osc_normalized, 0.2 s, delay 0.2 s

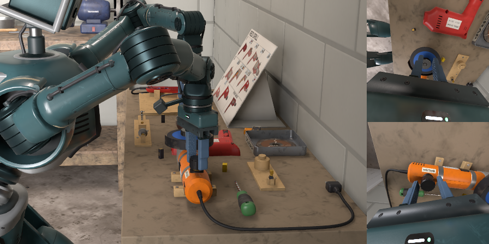R 390 -59 897, 1 0 -100, -43 91 0, 46. L 374 186 969, -1 0 -100, 100 5 -1, 24. Base. Camera 337 -1363 1367, 2 96 -28, 100 -1 1

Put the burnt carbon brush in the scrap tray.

[0.003, 0.001, -0.004, -0.001, 0.000, -0.638, 0.17, 0.000, 0.000, 0.000, 0.000, 0.000, 0.000, 0.57, 0.000, 0.000, 0.000]
